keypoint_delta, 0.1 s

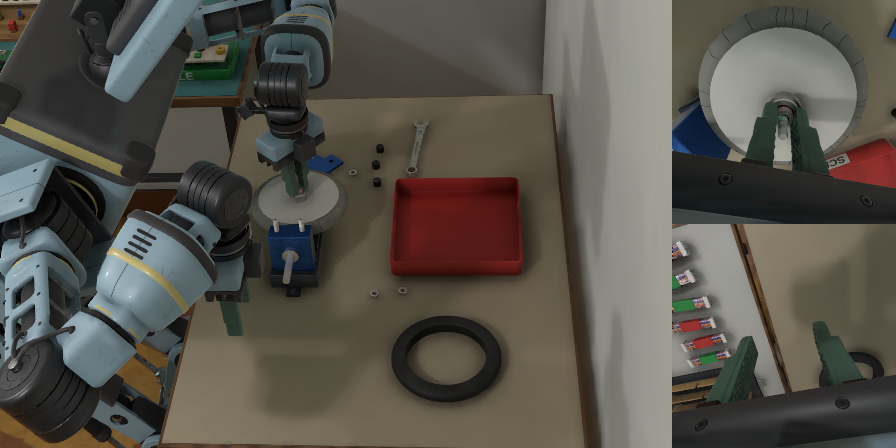R -227 1086 1063, -1 100 0, 9 0 100, 52. L -171 1213 1479, 0 100 0, 72 0 70, 14. Base. Camera 1322, -6 66 75, 100 9 0

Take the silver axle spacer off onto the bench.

R506503543 L501480501489500489510500509 B500500500
